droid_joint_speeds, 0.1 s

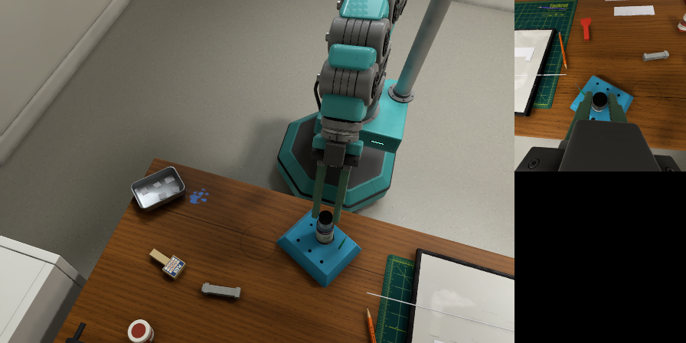R joints 6 4 -1 17 13 19 -5, 685 -3 104, 66 10 -75, 0 -99 -13, 26. Torso joints 209. Camera 1046 -22 774, -51 -16 -84, -31 95 1

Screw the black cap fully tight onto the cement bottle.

[-0.07, -0.07, 0.26, 0.13, 0.04, -0.17, -0.21, 1.00, 0.001]
